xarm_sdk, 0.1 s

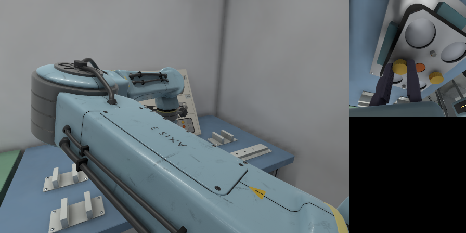R 638 -60 63, 0 2 -100, -77 -63 -1, 23. Base. Camera 135 170 361, 83 -43 -34, -46 -89 1
arm.set_servo_cartesian([638.0, -60.3, 62.9, -179.6, 0.9, -50.7])
arm.set_gripper_position(276)
base.move(0.0, 0.0, 0.0)

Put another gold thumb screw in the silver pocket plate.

arm.set_servo_cartesian([637.1, -58.3, 60.0, -180.2, 0.6, -60.9])
arm.set_gripper_position(453)
base.move(0.0, -0.1, 0.0)
